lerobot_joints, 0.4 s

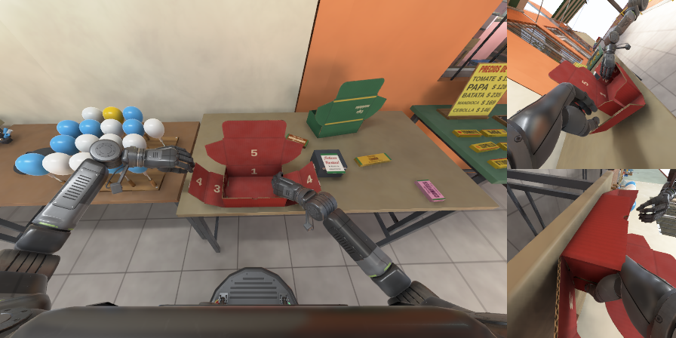R joints 7 30 -31 108 30 -31 -72, 481 -118 43, 85 -8 -52, 9 100 0, 0, tips 15 41 124, 19 52 126, 4 54 125, -12 54 122, -27 51 109. L joints 24 50 -18 93 110 -69 -82, 456 240 154, 29 -40 -87, -3 90 -43, 10, tips 15 -35 124, 21 -59 125, 4 -61 125, -12 -61 121, -28 -63 109. Torso joints 325. Base. Head 0 50. Camera 75 1 633, 63 0 -78, 0 -100 0
{"right_j1.pos": 6.9, "right_j2.pos": 29.5, "right_j3.pos": -30.7, "right_j4.pos": 107.9, "right_j5.pos": 29.8, "right_j6.pos": -30.8, "right_j7.pos": -71.5, "right_grip.pos": 0, "right_thumb_x.pos": 14.8, "right_thumb_y.pos": 40.5, "right_thumb_z.pos": 123.6, "right_index_x.pos": 18.8, "right_index_y.pos": 52.2, "right_index_z.pos": 125.5, "right_middle_x.pos": 3.8, "right_middle_y.pos": 53.6, "right_middle_z.pos": 124.8, "right_ring_x.pos": -12.5, "right_ring_y.pos": 53.6, "right_ring_z.pos": 121.8, "right_little_x.pos": -26.9, "right_little_y.pos": 51.0, "right_little_z.pos": 109.2, "left_j1.pos": 24.4, "left_j2.pos": 50.2, "left_j3.pos": -18.1, "left_j4.pos": 92.9, "left_j5.pos": 110.4, "left_j6.pos": -68.9, "left_j7.pos": -81.8, "left_grip.pos": 10, "left_thumb_x.pos": 15.4, "left_thumb_y.pos": -35.2, "left_thumb_z.pos": 123.7, "left_index_x.pos": 20.9, "left_index_y.pos": -59.4, "left_index_z.pos": 124.9, "left_middle_x.pos": 4.3, "left_middle_y.pos": -60.9, "left_middle_z.pos": 124.7, "left_ring_x.pos": -12.0, "left_ring_y.pos": -61.3, "left_ring_z.pos": 121.5, "left_little_x.pos": -27.5, "left_little_y.pos": -63.1, "left_little_z.pos": 109.1, "t1.pos": 325.4, "forward.pos": 0.0, "left.pos": 0.0, "turn_left.pos": 0.0, "pan.pos": -0.1, "tilt.pos": 50.0}

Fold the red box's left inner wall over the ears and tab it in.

{"right_j1.pos": 6.4, "right_j2.pos": 29.2, "right_j3.pos": -30.8, "right_j4.pos": 106.8, "right_j5.pos": 29.1, "right_j6.pos": -28.8, "right_j7.pos": -72.2, "right_grip.pos": 0, "right_thumb_x.pos": 20.7, "right_thumb_y.pos": 70.5, "right_thumb_z.pos": 108.5, "right_index_x.pos": 19.5, "right_index_y.pos": 33.5, "right_index_z.pos": 116.9, "right_middle_x.pos": 4.1, "right_middle_y.pos": 47.0, "right_middle_z.pos": 121.3, "right_ring_x.pos": -11.9, "right_ring_y.pos": 49.4, "right_ring_z.pos": 120.1, "right_little_x.pos": -26.8, "right_little_y.pos": 50.9, "right_little_z.pos": 109.2, "left_j1.pos": 17.7, "left_j2.pos": 44.4, "left_j3.pos": -11.5, "left_j4.pos": 80.0, "left_j5.pos": 118.9, "left_j6.pos": -72.2, "left_j7.pos": -100.1, "left_grip.pos": 11, "left_thumb_x.pos": 15.0, "left_thumb_y.pos": -33.8, "left_thumb_z.pos": 123.8, "left_index_x.pos": 20.9, "left_index_y.pos": -59.4, "left_index_z.pos": 125.0, "left_middle_x.pos": 3.3, "left_middle_y.pos": -60.6, "left_middle_z.pos": 125.1, "left_ring_x.pos": -12.1, "left_ring_y.pos": -60.0, "left_ring_z.pos": 121.6, "left_little_x.pos": -27.6, "left_little_y.pos": -63.3, "left_little_z.pos": 109.1, "t1.pos": 325.1, "forward.pos": 0.1, "left.pos": 0.0, "turn_left.pos": 0.0, "pan.pos": 0.0, "tilt.pos": 49.9}
